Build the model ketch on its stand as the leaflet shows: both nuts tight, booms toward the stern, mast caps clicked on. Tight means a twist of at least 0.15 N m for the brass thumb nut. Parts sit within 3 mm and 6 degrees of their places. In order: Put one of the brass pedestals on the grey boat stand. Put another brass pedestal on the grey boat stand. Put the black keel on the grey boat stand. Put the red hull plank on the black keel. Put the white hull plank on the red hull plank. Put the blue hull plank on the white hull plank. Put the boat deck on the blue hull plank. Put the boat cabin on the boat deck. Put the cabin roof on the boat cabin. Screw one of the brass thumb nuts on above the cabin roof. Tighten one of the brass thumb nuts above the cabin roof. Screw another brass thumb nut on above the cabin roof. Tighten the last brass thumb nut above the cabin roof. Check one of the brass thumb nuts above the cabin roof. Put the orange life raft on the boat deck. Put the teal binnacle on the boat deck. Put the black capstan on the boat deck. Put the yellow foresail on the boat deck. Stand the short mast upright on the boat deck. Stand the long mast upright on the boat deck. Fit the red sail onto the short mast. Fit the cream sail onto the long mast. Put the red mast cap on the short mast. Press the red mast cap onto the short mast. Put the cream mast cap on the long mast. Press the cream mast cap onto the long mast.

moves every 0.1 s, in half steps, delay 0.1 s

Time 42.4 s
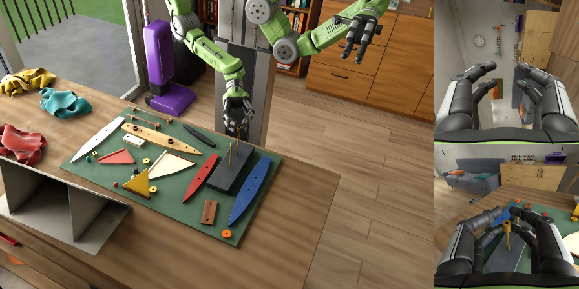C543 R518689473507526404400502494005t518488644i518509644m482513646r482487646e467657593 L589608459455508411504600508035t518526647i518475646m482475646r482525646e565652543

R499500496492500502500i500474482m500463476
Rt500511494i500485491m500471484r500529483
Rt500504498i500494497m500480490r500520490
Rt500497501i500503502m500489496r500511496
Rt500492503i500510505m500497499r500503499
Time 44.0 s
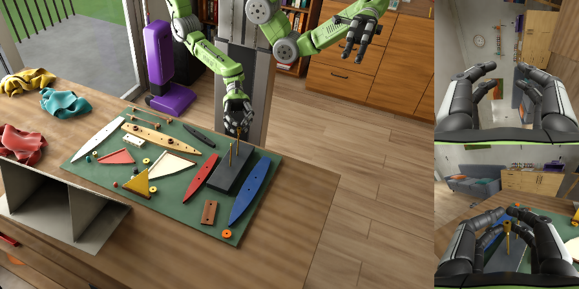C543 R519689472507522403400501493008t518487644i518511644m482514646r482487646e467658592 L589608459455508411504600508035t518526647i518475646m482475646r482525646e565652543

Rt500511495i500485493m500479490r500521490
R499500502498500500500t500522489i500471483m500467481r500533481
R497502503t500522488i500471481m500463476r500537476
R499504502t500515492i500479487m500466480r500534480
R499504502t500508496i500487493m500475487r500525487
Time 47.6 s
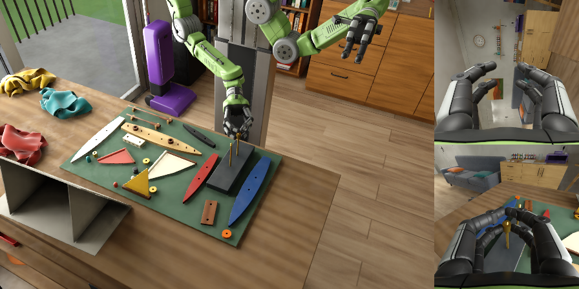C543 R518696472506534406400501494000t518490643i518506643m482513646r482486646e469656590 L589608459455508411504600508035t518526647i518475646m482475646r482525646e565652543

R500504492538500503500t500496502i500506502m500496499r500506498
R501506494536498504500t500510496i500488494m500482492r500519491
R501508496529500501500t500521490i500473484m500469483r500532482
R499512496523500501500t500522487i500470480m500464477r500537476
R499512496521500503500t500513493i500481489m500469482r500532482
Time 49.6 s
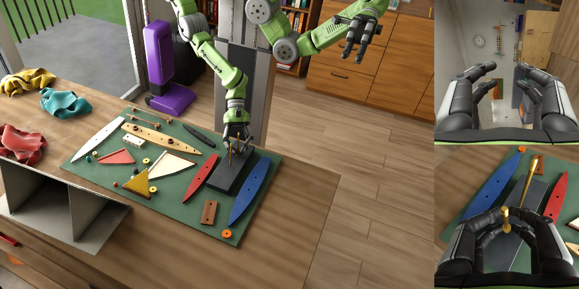C543 R519715470505568427400500494010t518486645i518512645m482514646r482486646e476651579 L589608459455508411504600508035t518526647i518475646m482475646r482525646e565652543

R499510502t500520490i500474485m500470483r500531482
R499508502t500523487i500469480m500463476r500537476
Rt500514492i500481488m500468481r500532481
Rt500506497i500490495m500477489r500523489
Rt500499500i500499500m500486494r500514494
Rt500493503i500509504m500496499r500504499
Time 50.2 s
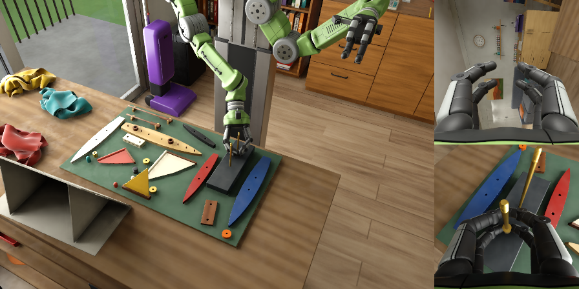C543 R519716470505568427400500494000t518493642i518504641m482513645r482488645e476651578 L589608459455508411504600508035t518526647i518475646m482475646r482525646e565652543

Rt500493502i500510504m500497499r500503499
Rt500499500i500502501m500491497r500509497
Rt500510496i500488494m500481491r500519491
Rt500507498i500490496m500485494r500515494
Rt500496502i500504502m500496498r500504498
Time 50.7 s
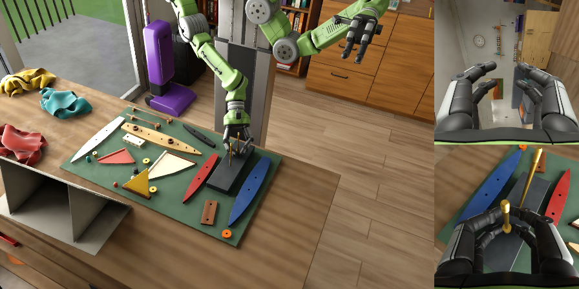C543 R519716470505568427400500494000t518492642i518505642m482513645r482487646e476651578 L589608459455508411504600508035t518526647i518475646m482475646r482525646e565652543

Rt500487504i500515505m500505501r500495501
Rt500488503i500516504m500507501r500492501
Rm500507501r500492501
Ri500505501m500507501r500493501
Rm500506501r500494501
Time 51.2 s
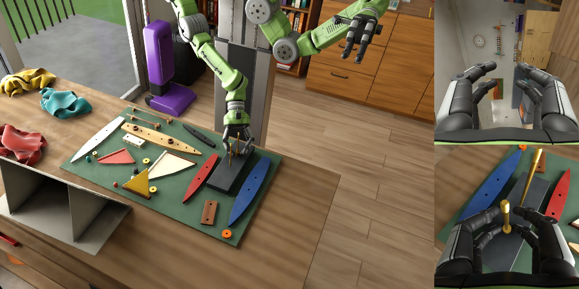C543 R519716470505568427400500494026t518479646i518521646m482518646r482481646e476651578 L589608459455508411504600508035t518526647i518475646m482475646r482525646e565652543

Rm500505501r500495501
Ri500499500
Rt500501500m500504501
R499502502t500499500i500501500m500505501r500495501
R499486502m500506502
R499462502
R498428500m500499500r500501500
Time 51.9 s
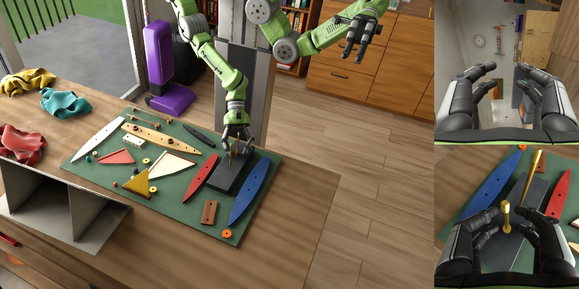C543 R519714470505568427400500494027t518478646i518522647m482525647r482475647e475650579 L589608459455508411504600508035t518526647i518475646m482475646r482525646e565652543

R498402500m500497499r500503500
R499394502m500496499
R498398500
R495416487493502498500
R490430467484504494500
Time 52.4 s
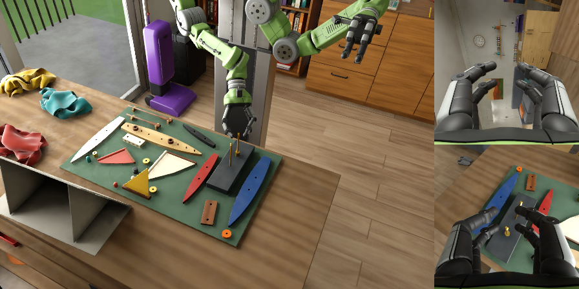C543 R519689470505567426400501494028t518478646i518522647m482522647r482478647e474645581 L589608459455508411504600508035t518526647i518475646m482475646r482525646e565652543

R475438448473508490500
R459438434464512486500
R442458432459518485500
R430486439458526489500
R418516452460528497500
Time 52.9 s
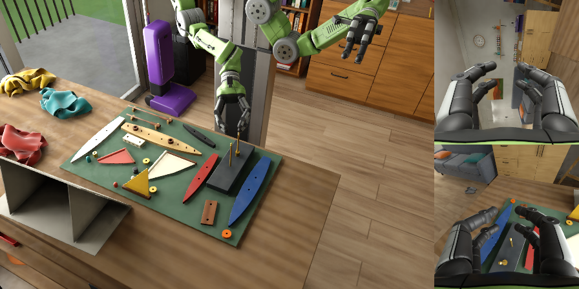C543 R508675453501543410401511504028t518478646i518522647m482522647r482478647e473649579 L589608459455508411504600508035t518526647i518475646m482475646r482525646e565652543

R409538462466526502500
R401548474469524509500
R396550486473520517500
R393544493476516520500
R388538498477512524500
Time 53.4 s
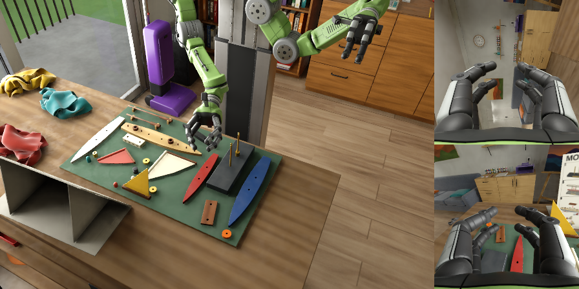C543 R482685444479515403403507522028t518478646i518522647m482522647r482478647e471659577 L589608459455509411504600508035t518526647i518475646m482475646r482525646e565652543

R385530503480510527500
R384524507483506531500
R386516507483500533500e478504487
R389512510488496534500
R394508511491492533500
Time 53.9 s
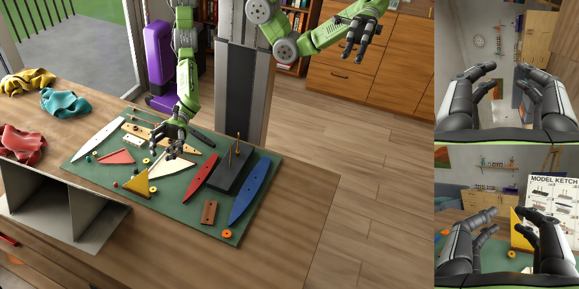C543 R450690445474492404405485527028t518478646i518522647m482522647r482478647e466663575 L589608459455508411504600508035t518526647i518475646m482475646r482525646e565652543

R396508513497488530500
R404510513502482526500 L499498504
R409516516509478520500
R414520519516474515500
R415528525525474508500
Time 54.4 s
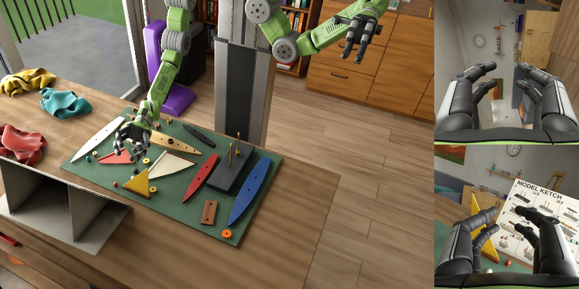C543 R424694448492489401408462512028t518478646i518522647m482522647r482478647e455661570 L589608459455509411504600508035t518526647i518475646m482475646r482525646e565652543

R415536533535474502500
R414542543544474494500
R415542556552478485500
R419538567556484478500
R429532571558490476500e448474496
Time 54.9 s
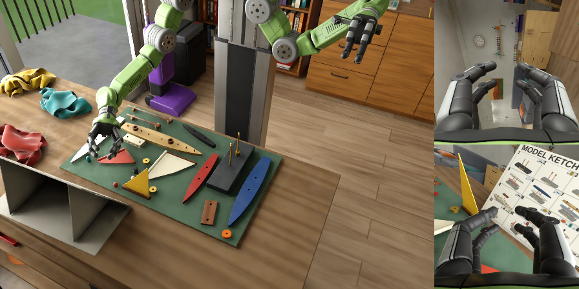C543 R401705460515525404407470478028t518478646i518522647m482522647r482478647e440655568 L589608459455508411504600508035t518526647i518475646m482475646r482525646e565652543

R442522565552496477500e458478496
R456512556543500481500e466480496
R471504542532500486500e474482496
R485502524520500491500e485488496
R496498509e493496496
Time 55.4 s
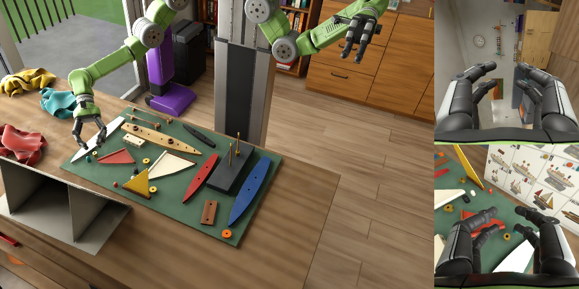C543 R389711475525555420405499470028t518478646i518522647m482522647r482478647e432651568 L588608459455508411504600508035t518526647i518475646m482475646r482525646e564651543

hold
hold
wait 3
R502498501
hold
hold
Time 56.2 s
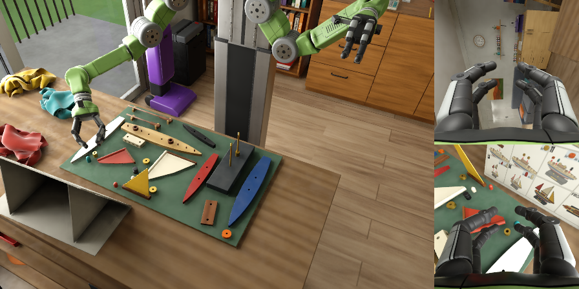C543 R389711476525557422405500469028t518478646i518522647m482522647r482478647e432651568 L588608459455508411504600508035t518526647i518475646m482475646r482525646e565651543

R501524498
R502548493
R501548496502500500500
R500534500
R501518504500500502500
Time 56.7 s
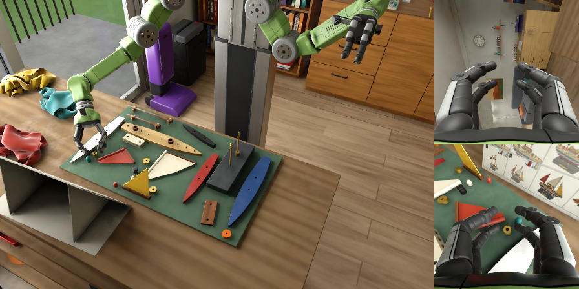C543 R389720474526557422405500469028t518478646i518522647m482522647r482478647e428649564 L588608459455509411504600508035t518526647i518475646m482475646r482525646e565651543

hold
R500498502
hold
hold
hold
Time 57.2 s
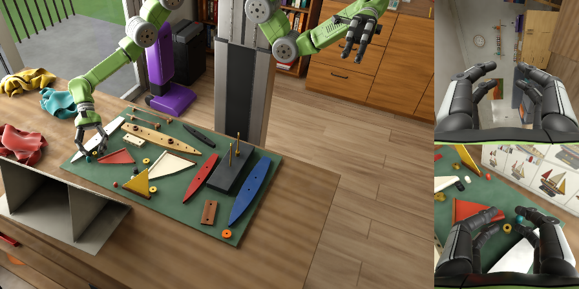C543 R389721475525557422405500469028t518478646i518522647m482522647r482478647e428649564 L589608459455508411504600508035t518526647i518475646m482475646r482525646e565651543

hold
hold
R499498502
hold
hold
hold
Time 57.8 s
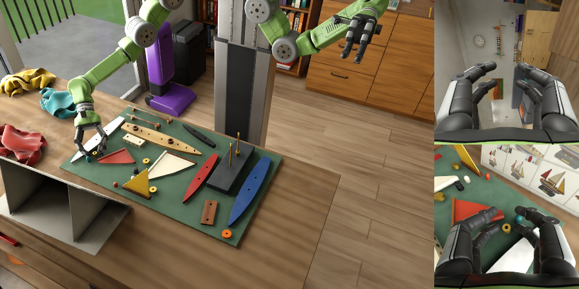C543 R388721475525558422405500469028t518478646i518522647m482522647r482478647e428649564 L588608459455508411504600508035t518526647i518475646m482475646r482525646e565651543

Rt500505501i500494500m500495500r500506500
Rt500510501i500490500
Rt500505500i500495500m500495500r500506500
Rt500505500i500495500m500495500r500506500
Ri500497500m500495500
Rt500506498i500493497m500494497r500507497
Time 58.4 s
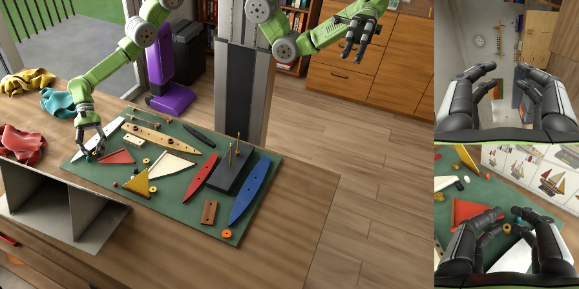C543 R388721475525558422405500469011t518487647i518514647m482515647r482486647e428649564 L589608459455508411504600508035t518526647i518475646m482475646r482525646e565651543

Rt500510496i500486494m500486494r500514494
Rt500499500i500500501m500497500r500502499
hold
Rr500502500
Rm500496500
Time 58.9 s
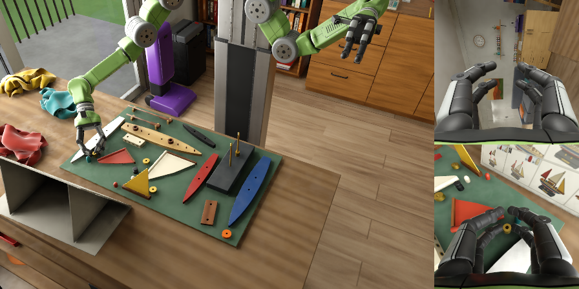C543 R388721475525558422405500469007t518488646i518511647m482514647r482486647e428649564 L588608459455508411504600508035t518526647i518475646m482475646r482525646e565651543

Ri500501500m500496499
Rm500495499r500504499
R502490501
R502472501m500495498r500505499
R516458500500496500500
R542456496502492500500m500495498r500506498
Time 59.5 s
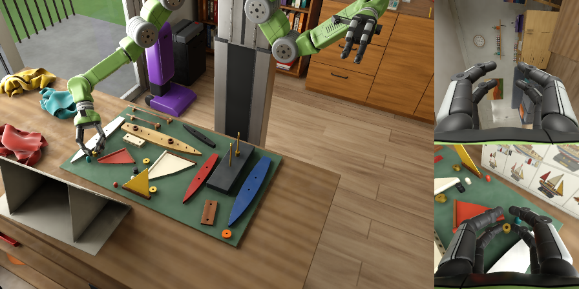C543 R389717475525558422405500469008t518488646i518512647m482513647r482486648e431650566 L588608459455509411504600508035t518526647i518475646m482475646r482525646e565651543

R570460491502486501500m500495498
R594460488503478503500r500507497
R606464487503474503500
R608466486504472501500m500494497r500507497
R608468486504468499500
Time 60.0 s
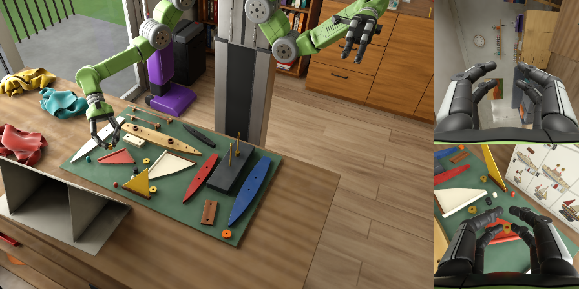C543 R412707472536561430412499453008t518488646i518512647m482514647r482487647e443653569 L589608459455508411504600508035t518526647i518475646m482475646r482525646e565652543

R610468486502466501500r500507497
R610470486502466501500r500508497
R610472486502464500500m500493497
R609470484501462498500
R609470484501462496500m500492498
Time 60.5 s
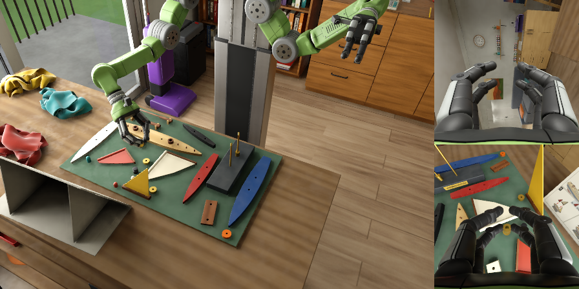C543 R442699468555564446430499428008t518488646i518512647m482514647r482487647e450652565 L589608459455508411504600508035t518526647i518475646m482475646r482525646e565651543

R609472484499464496500m500492498r500508497e515496468 Le500498500
R610472486499464496500
R610472486499466496500m500491497r500509497
R610472486497468495500
R608472486497470495500
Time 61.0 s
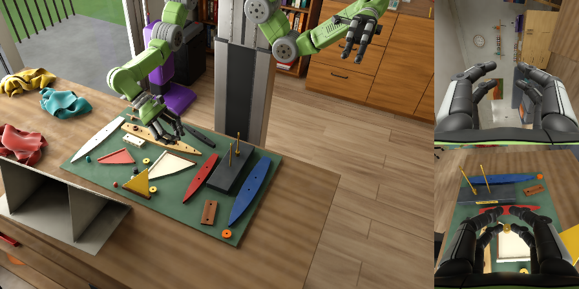C543 R472692464571562467457501410008t518488646i518512647m482513647r482487647e455650557 L589608459455509411504600508035t518526647i518475646m482475646r482525646e564651543

R608474486499472494500m500491497
R598476487499476494500r500510497
R584478490497482495500m500490497
R562482493497488497500r500510496
R542488496498492499500m500490496
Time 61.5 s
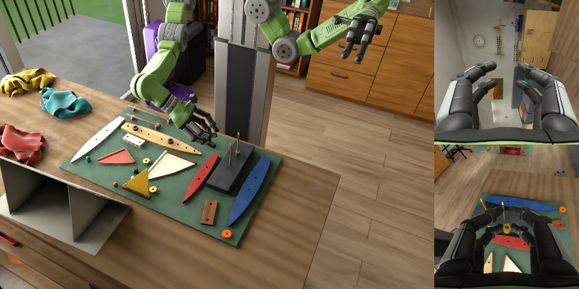C543 R499686460579558482478500403008t518488646i518512647m482513647r482487647e461646548 L589608459455509411504600508035t518526647i518475646m482475646r482525646e564651543

R523494501500496498500r500511496
R509496502
Rm500489496r500511496
hold
Rr500511495
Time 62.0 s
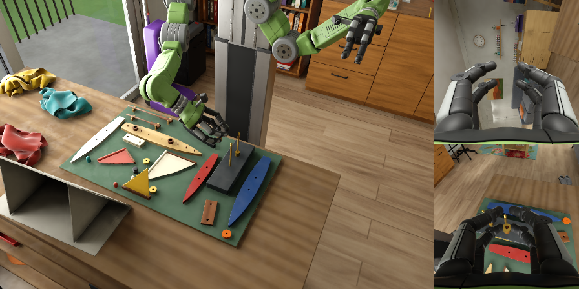C543 R503685460580558484480500402008t518488646i518512647m482513647r482487647e462645547 L589608459455508411504600508035t518526647i518475646m482475646r482525646e564651543

R499498502m500489495
Rr500512495
R497496505
hold
Rm500488496
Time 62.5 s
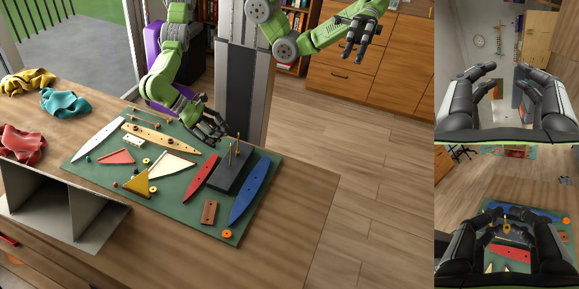C543 R503685460580558484480500402008t518488646i518512647m482513647r482487647e462645547 L589608459455508411504600508035t518526647i518475646m482475646r482525646e564651543

hold
hold
Rm500488495r500513495
hold
hold
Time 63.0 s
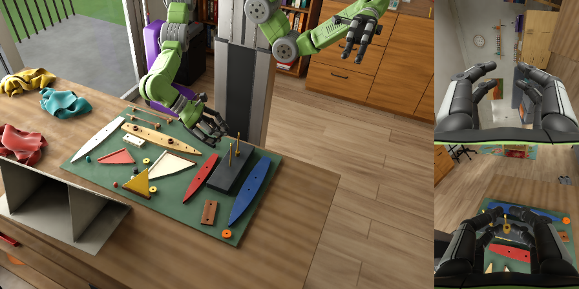C543 R503685460580558484480500402008t518488646i518512647m482513647r482487647e462645547 L589608459455509411504600508035t518526647i518475646m482475646r482525646e564651543

R513500501
R527500500m500487495r500513494
R535502500498500500500r500514494
R537502499499500502500
R533504500
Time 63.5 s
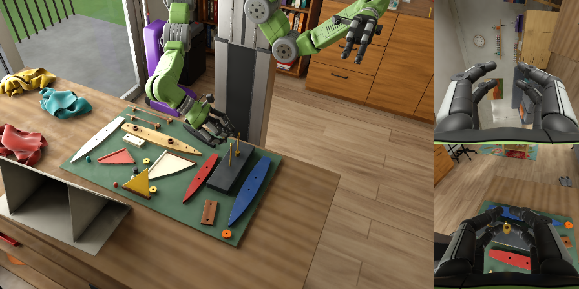C543 R510685459580558484480500402008t518488646i518512647m482513647r482487647e464645547 L589608459455509411504600508035t518526647i518475646m482475646r482525646e564651543

R527504500
R515504501
Rm500487494r500514494
hold
Rm500486494
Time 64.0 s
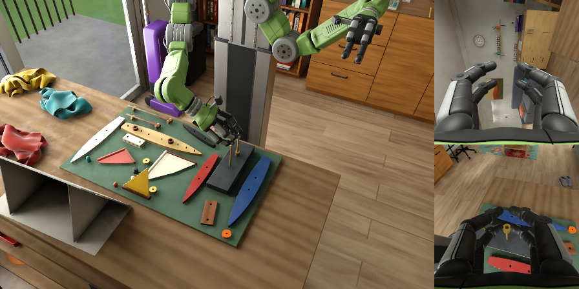C543 R514686459580558484480500402008t518488646i518512647m482513647r482487647e466645546 L589608459455509411504600508035t518526647i518475646m482475646r482525646e564651543

Rr500515494
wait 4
R497498505
hold
R499504502m500485494r500516493
R499508502
